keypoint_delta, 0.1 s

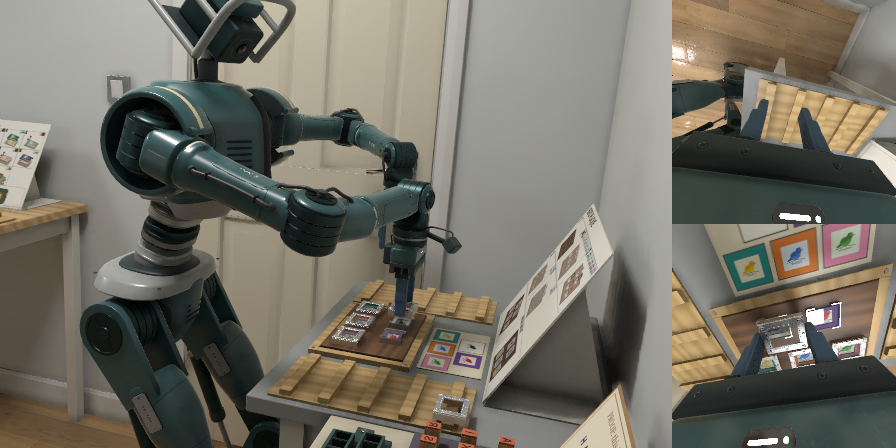R 156 419 1189, -1 100 -1, -30 -1 -95, 56. L 157 376 1475, 0 100 1, 96 0 -29, 43. Base. Camera 1282, 1 22 98, 100 -6 0

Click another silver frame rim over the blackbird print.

R500500513499500493504500510 L500500500500500500500500499
